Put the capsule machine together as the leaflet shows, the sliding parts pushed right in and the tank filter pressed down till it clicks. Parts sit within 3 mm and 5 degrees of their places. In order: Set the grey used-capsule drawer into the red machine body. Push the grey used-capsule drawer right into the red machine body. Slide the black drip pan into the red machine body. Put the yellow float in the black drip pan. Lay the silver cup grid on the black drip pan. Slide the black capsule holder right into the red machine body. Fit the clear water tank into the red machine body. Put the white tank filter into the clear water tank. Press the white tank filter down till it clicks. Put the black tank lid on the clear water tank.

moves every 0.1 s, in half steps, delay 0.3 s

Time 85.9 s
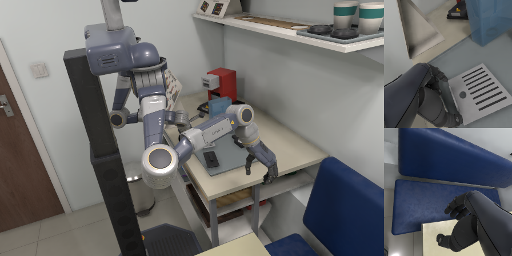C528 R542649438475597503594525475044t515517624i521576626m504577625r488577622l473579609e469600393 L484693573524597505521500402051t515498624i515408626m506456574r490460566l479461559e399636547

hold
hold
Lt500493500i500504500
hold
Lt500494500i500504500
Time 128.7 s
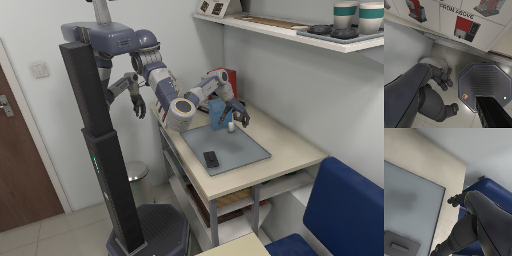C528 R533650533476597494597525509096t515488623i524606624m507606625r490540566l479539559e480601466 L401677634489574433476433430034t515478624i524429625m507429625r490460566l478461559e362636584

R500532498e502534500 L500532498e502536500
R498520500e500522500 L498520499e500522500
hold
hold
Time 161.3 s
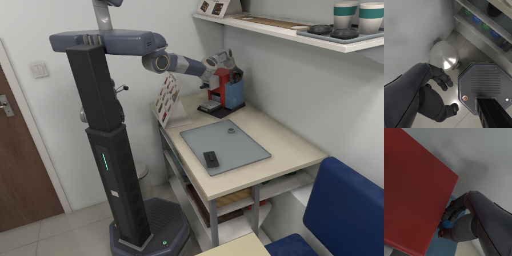C528 R555658686492600494574510566016t514526627i523556625m506558624r491540559l479540553e508603599 L367686642515574434504433426034t515478624i524429625m507429625r490460566l478461559e350645581

hold
hold
hold
R498500496t502523494i500498499m500499500r499500507l500499506
R498504496t503532490i499494498m500495498r499501504l500500504
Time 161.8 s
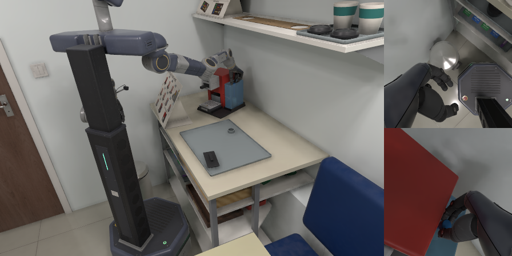C528 R555658686492600494574509566016t514526627i523556625m506558624r491540559l479540553e508603599 L367686642515574434504433426034t515478624i524429625m507429625r490460566l478461559e350645581

R499510497t504538486i498489496m500491496r500502500l500501500
R498514496t504537486i497484494m500486494r500500497l501501498
R498518496t504539484i496482492m500484492r500500497l501501498
R498522496t505541482i495480492m499482491r500500497l500501498
R498524496t505542482i495481492
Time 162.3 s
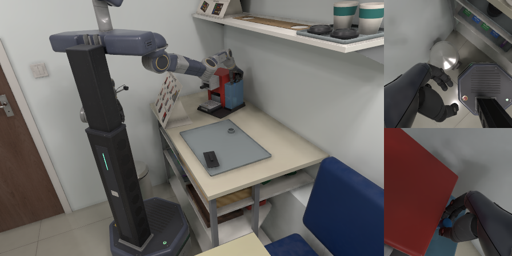C528 R556658686493600495574509566015t514531627i524560626m506561625r490541562l478540557e508603599 L367686642515574434504433426034t515478624i524429625m507429625r490460566l478461559e350645581

R499528495r500501497l500500498
R500530496t506544480i498483493m500486494l500501498
R501534494
hold
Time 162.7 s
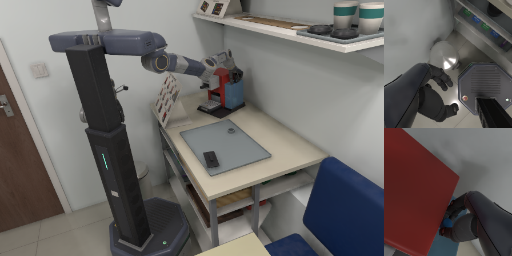C528 R555658687493600495574508566014t513530627i523559625m505560624r490541558l478541553e508603600 L367686642515574434504433426034t515478624i524429625m507429625r490460566l478461559e350645581

R503504502500500500500i496484494r500501499l500500499
hold
hold
hold
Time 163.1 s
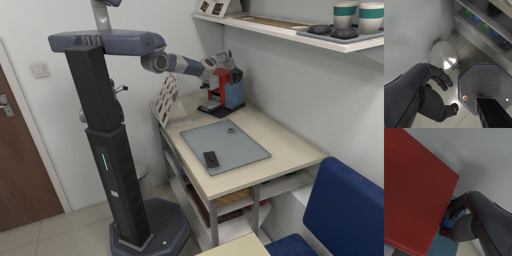C528 R555658686494600495574508566014t514531627i525558625m506560624r490542557l478542552e508603600 L367686642515574434504433426034t515478624i524429625m507429625r490460566l478461559e350645581

hold
hold
R500504500t505539484i496485494
R500500500t502519495i498493498m500494498
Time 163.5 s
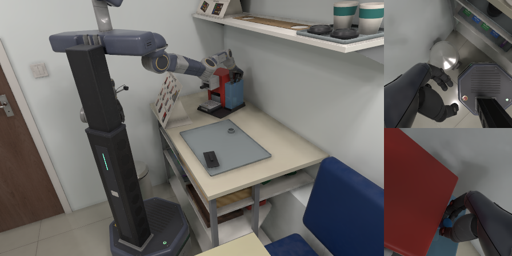C528 R556658687494600496574508566014t514531627i525559626m506560625r490543556l478542551e508603600 L367686642515574434504433426034t515478624i524429625m507429625r490460566l478461559e350646581

R501496498t500499500i500501500m500501500
R501492498t500498500i500502500m500502500
Rt500498500i500503500m500503500
Rt500498499i500504500m500504500
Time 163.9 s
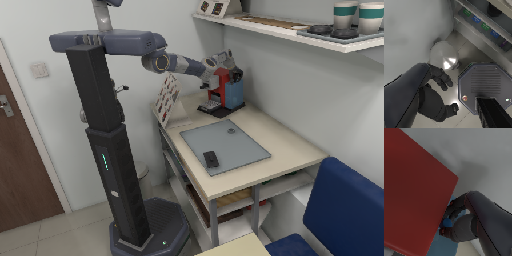C528 R556658687494600495574508566015t514530627i525559626m506560625r490543556l478542551e508603600 L367686642515574434504433426034t515478624i524429625m507429625r490460566l478461559e350645581

Rt501492498i500508500m500509500r500498502l500499501
Rt501490497i499510499m500512500r500498506l501498505
Rt501493497m500508501r500500505l501499503
Rt501499499i499504500m500501501r500500503l501499505
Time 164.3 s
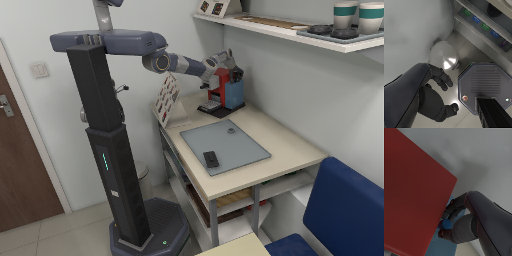C528 R556657687494600495574508566024t514525627i525563626m506565625r490542556l478542551e508603599 L367686642515574434504433426034t515478624i524429625m507429625r490460566l478461559e350645581

Rt500503500m500498500r500500502l500499504
Rt500504501l500499504
R497494498r500500502 L499496497500502500500
R494478494r500500502 L506484494505508499500
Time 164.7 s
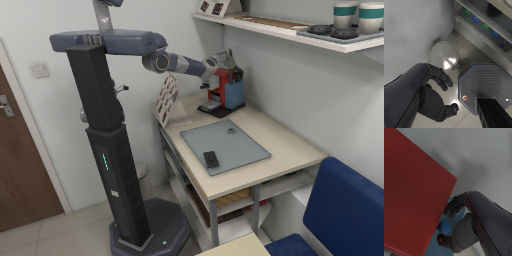C528 R556657687494600495574508566040t515518624i524572625m506574626r490541561l479540555e508603599 L367686642515574434504433426034t515478624i524429625m507429625r490460566l478461559e350645581

R492460493 L513472489510516499500
R492448493r500500502 L525468477513524498500
R494446490 L536470470515530497500
R492458479496504502500 L544476468517532498500
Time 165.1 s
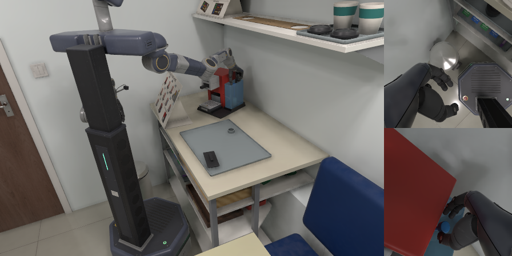C528 R556654687494600495574508567036t515521625i524572626m506572625r490541564l478539559e509602598 L368684642513575436500435424034t515478624i524429625m507429625r490460566l478461559e348645580

R486474461495508504500 L548482466517530498500
R479490437495510504500e521520448 L551486465518530497500
R473504415494510506500 L552488466518532497500
R470510406494510506500r500499501 L551490468518532497500
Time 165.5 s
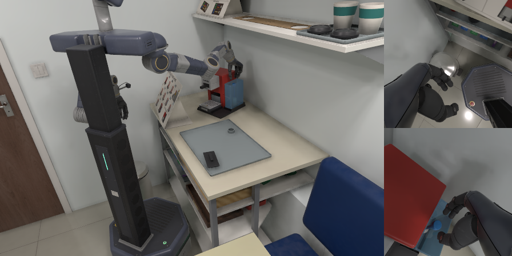C528 R554645684493600495575509565036t515521625i524572626m506572625r490541565l478539559e511601596 L375679637501582442484443419034t515478624i524429625m507429625r490460566l478461559e343642575

R468514405493510505500 L550490469518530497500
R466518404493510505500 L545492475515528497500
R465520405494510506500e492540426 L537494480512524495500
R467520406495508504500e488536426 L529496487509518496500
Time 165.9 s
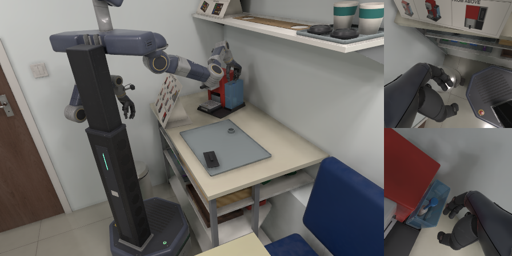C528 R549645668489599492580513559036t515521625i524572626m506572625r490541566l478539559e515608581 L386676630490589455464455418034t515478624i524429625m507429625r490460566l478461559e334637573

R467518406495506504500e481538426 L518498492506512497500
R465518405495504504500e473540428 L507498495503506499500
R466518404495504504500e465540429
R468516405496504502500e458538429
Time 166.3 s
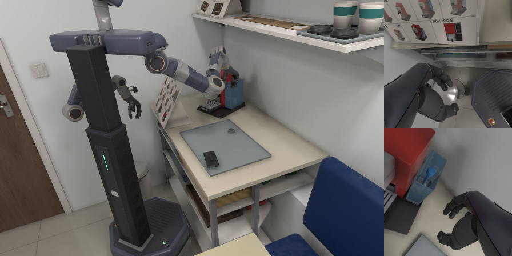C528 R541649644486598489584518552036t515521625i524572626m506572625r490540566l478539559e512620560 L396675626485593468447465423034t515478624i524429625m507429625r490460566l478461559e329637577

R468514405496504502500e453536431
R469514403495504504500e447534432
R471514407e441530438
R477512417496502502500e443526448
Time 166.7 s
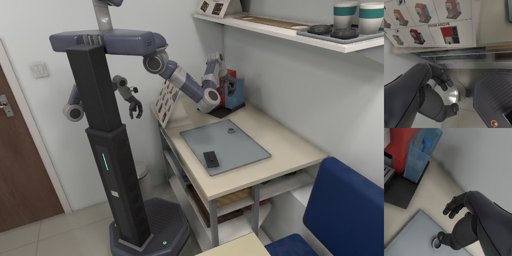C528 R534653623484598488585520549036t515521625i524572626m506572625r490540566l478539559e502629544 L396675626484594468446465423034t515478624i524429625m507429625r490460566l478461559e329638577

R480514431496504502500e447520460
R484516451e461514472
R489516471498502503500e474510485
R495510485e489504496
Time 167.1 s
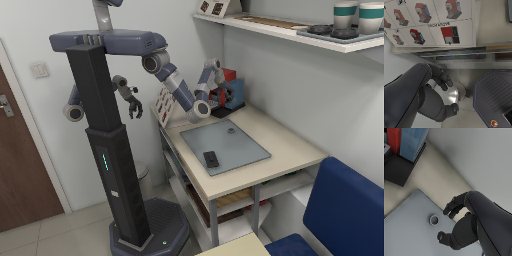C528 R529655606482597487586522546036t515521625i524572626m506572625r490540566l478539559e492634534 L396675626484594468446465423034t515478624i524429625m507429625r490460566l478461559e329638577

Re498500499
R498498499498500499500
R497498501
hold
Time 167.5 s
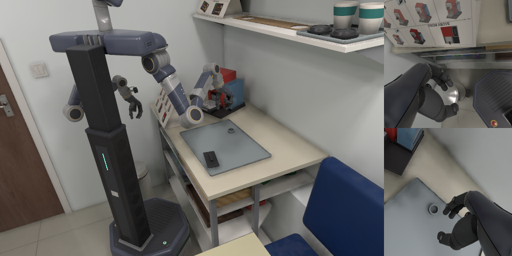C528 R527659599479597486586525544036t515521625i524572626m506572625r490540566l478539559e485636530 L396675626484594468446465423034t515478624i524429625m507429625r490460566l478461559e329638577

L498500499
Lt500504501i499494502m499505497
Lt500515502i497483503m498517485
Lt500525501i496474501m499527465
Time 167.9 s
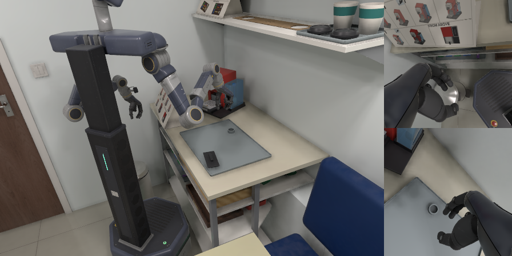C528 R527659599480597485586525544036t515521625i524572626m506572625r490540566l478539559e486636530 L396675626484594468446465423034t515478624i524428625m506429625r490460566l478461559e329638577

Lt500529498i493475497m501519462
Li494483496m501509468
Lt500510497m501502486
Lt500504499m500502493
Lm500500496
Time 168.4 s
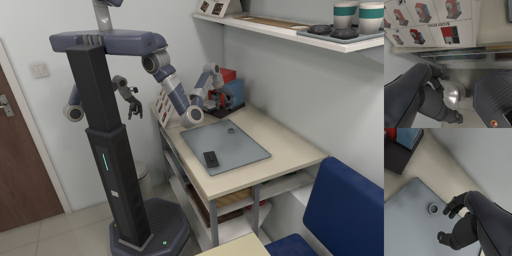C528 R527659599480597485586525544036t515521625i524572626m506572625r490540566l478539559e486636530 L396675626484594468446465423058t515502626i519402627m505455592r490460566l478461559e329638577

hold
hold
hold
B499500493
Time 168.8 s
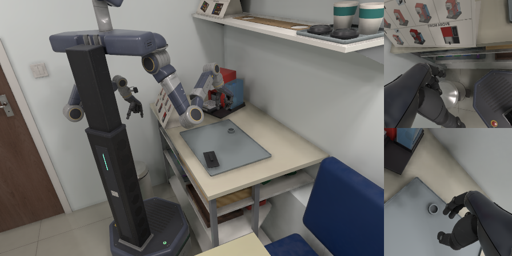C528 R527659599480597485586525544036t515521625i524572626m506572625r490540566l478539559e486636530 L396675626484594468446465423071t515512623i516394624m506457576r490460566l478461559e329638577

B497499481
R499498497 B496499467
B494498454
B492498443
B491498436
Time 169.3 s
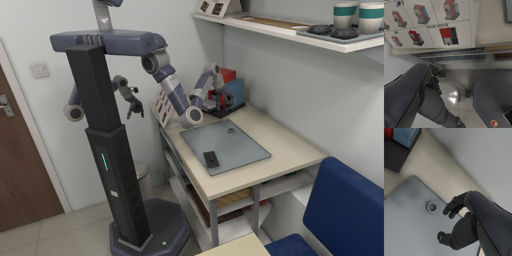C528 R528659593479597486588525541036t515521625i524572626m506572625r490540566l478539559e484636524 L398675625483593469443465426072t515512623i515394624m506456574r490460566l478461559e330638580

B491498431
B491497428
B491497428
B491498432
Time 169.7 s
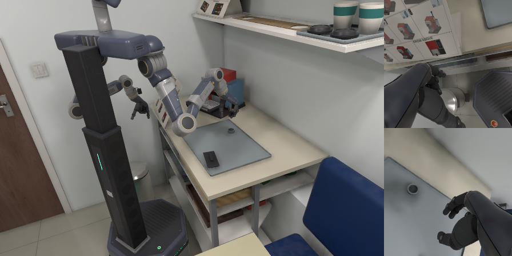C528 R530659565477597490594525524036t515521625i524572626m506572625r490540566l478539559e473636505 L408675620478594473431465437072t515512623i515394624m506456574r490460566l478461559e333638588

B492498439
B493498449
B494498461
B496499474
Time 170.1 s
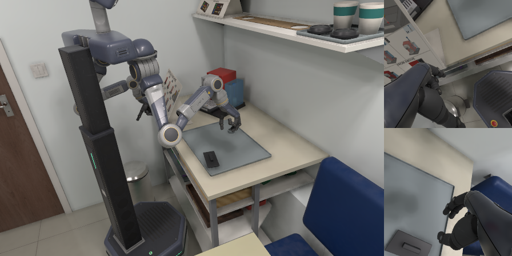C528 R526659532475597495597525504036t515521625i524572626m506572625r490540566l478539559e458636486 L419675612472594478419465453072t515512623i515394624m506456574r490460566l478461559e338638597

B499500487
B501500492
B501498484
B502497469
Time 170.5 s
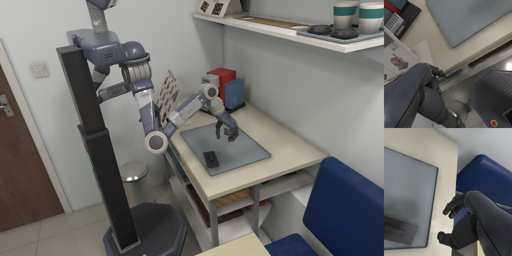C528 R521658516475597498597525493036t515521625i524572626m506572625r490540566l478539559e450636479 L423675607470594481414465462072t515512623i515394624m506456574r490460566l478461559e341638600

B503496455
B504495445
B504493437
B505493431
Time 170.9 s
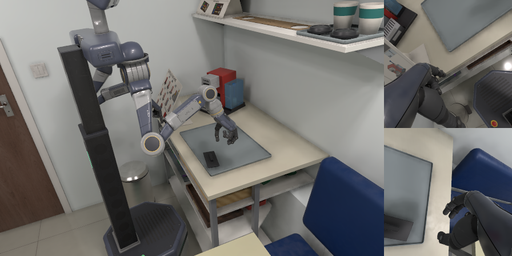C528 R519658508475597499596525487036t515521625i524572626m506572625r490540566l478539559e445636474 L427675605469594483412465468072t515512623i515394624m506456574r490460566l478461559e346638604

B505493428
B505493428
B504494432
B504494439
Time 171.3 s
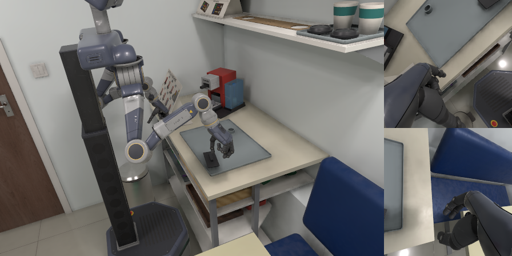C528 R512659485475597504592525471036t515521625i524572626m506572625r490540566l478539559e435636465 L438675596467594489408465483072t515512623i515394624m506456574r490460566l478461559e356638609

B504495448
B503496459
B502498472
L499500503499500498500 B501499487
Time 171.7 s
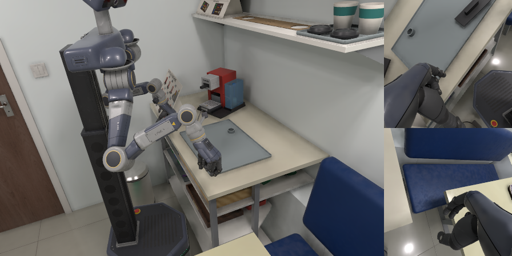C528 R496659457477597509583525450036t515521625i524572626m506572625r490540566l478539559e415636456 L449675583465594497406465505072t515512623i515394624m506456574r490460566l478461559e374638614

hold
hold
hold
hold
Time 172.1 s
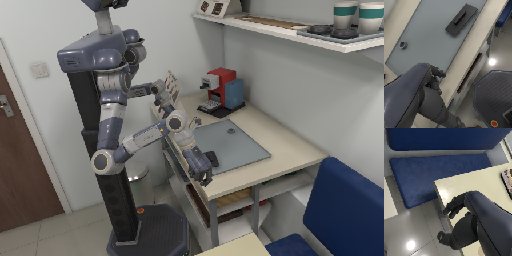C528 R490659450477597511580525445036t515521625i524572626m506572625r490540566l478539559e410636454 L453675578465594499407465511072t515512623i515394624m506456574r490460566l478461559e378638614

hold
hold
E509502
E532508
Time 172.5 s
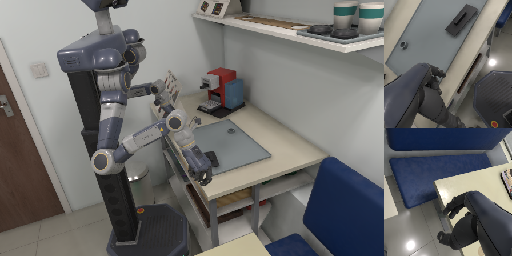C528 R490659450477597511580525445036t515521625i524572626m506572625r490540566l478539559e411636454 L452675578465594499407466511072t515512623i515394624m506456574r490460566l478461559e378638614

E565516
E598524
E622529
E633532
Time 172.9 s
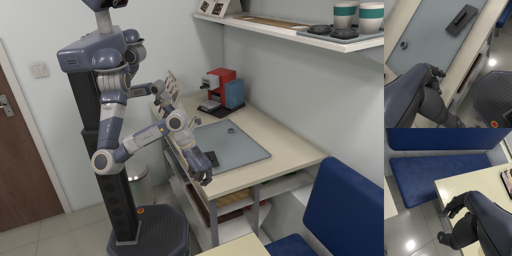C528 R490659450477597511580525445036t515521625i524572626m506572625r490540566l478539559e411636454 L452675578465594499407466511072t515512623i515394624m506456574r490460566l478461559e378638614

E630531
E613527
E583520
E548512
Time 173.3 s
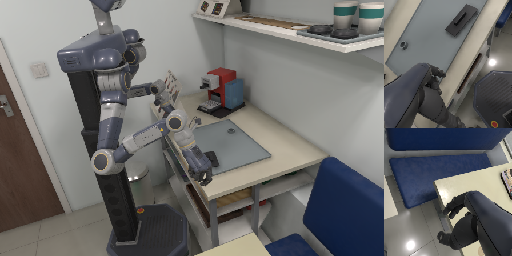C528 R490659450477597511580525445036t515521625i524572626m506572625r490540566l478539559e411636454 L452675578465594499407466511072t515512623i515394624m506456574r490460566l478461559e378638614

hold
hold
hold
hold
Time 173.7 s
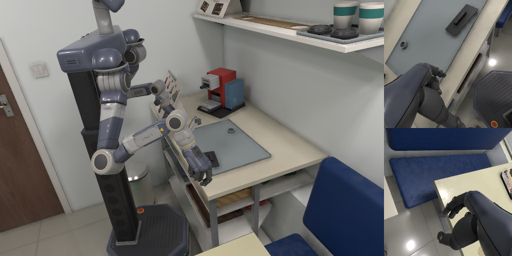C528 R490659450477597511580525445036t515521625i524572626m506572625r490540566l478539559e411636454 L452675578465594499407466511072t515512623i515394624m506456574r490460566l478461559e378638614

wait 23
L503500493502506496500t500492502i499508502
L508498482501514492500t500491502i499510502
L514500473501522487500t500492501i500509501
L519502467502526486500t500495500i500505500
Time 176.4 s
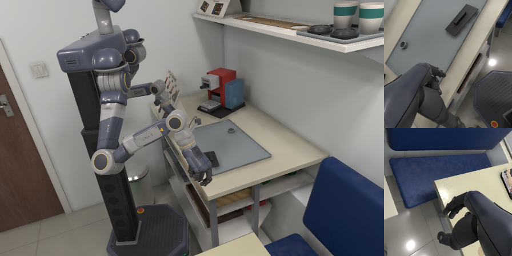C528 R490659450477597511580525445036t515521625i524572626m506572625r490540566l478539559e411636454 L453675578465594499407466512072t515512623i515395624m506456574r490460566l478461559e378638615

L520504465502528486500t500497500i500504500
L524506465503530484500t500496500
L526506465501530483500i500504500
L528506466501530483500t500491501i500510501m500500498r500500498l501500498
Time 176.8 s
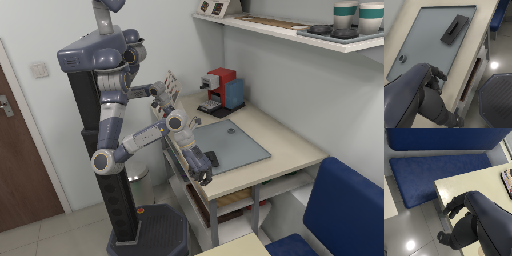C528 R490659450477597511580525445036t515521625i524572626m506572625r490540566l478539559e411636454 L457675572475597506407474527056t515502625i515406625m506456574r490460566l478461559e383640617

L534506467501530483500t500499500i500501500m501500500r501500500l501500500
L540504467500530485500i500497500m500500501r500500501l500500501
L547502468500530485500i500494499m500500501
L552502466500532485500
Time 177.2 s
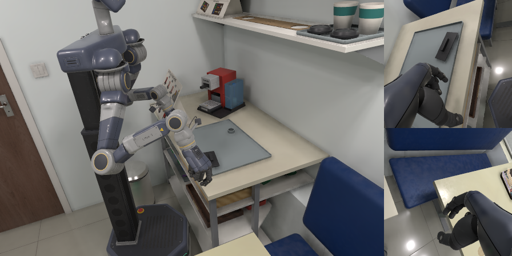C528 R490659450477597511580525445036t515521625i524572626m506572625r490540566l478539559e411636454 L462677565487599511413483545049t515498625i515411626m506456574r490460565l479461559e387642617

L556504466499532487500
L560504467499530487500
L558504466499530487500
L553504464499532487500
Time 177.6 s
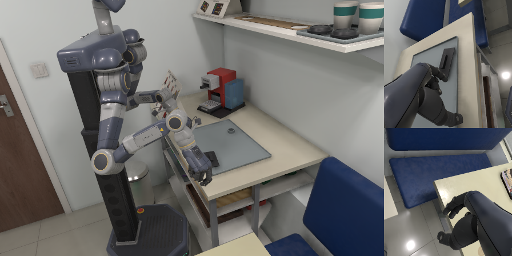C528 R490659450477597511580525445036t515521625i524572626m506572625r490540566l478539559e411636454 L475678556503599513426493567051t515498625i515408625m506456574r490460566l478461560e399647613

L548506464502532486500
L546508465502530486500
L541508466502530486500
L537508466504530486500
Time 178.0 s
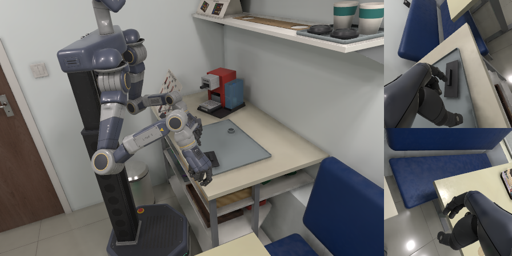C528 R491659450477597511580525445036t515521625i524572626m506572625r490540566l478539559e411636454 L487679549514598512442498581051t515498625i515408625m506456574r490460566l478461560e407650609

L529510469505530485500
L520510474505530485500
L510504482505526485500
L505500489504520486500
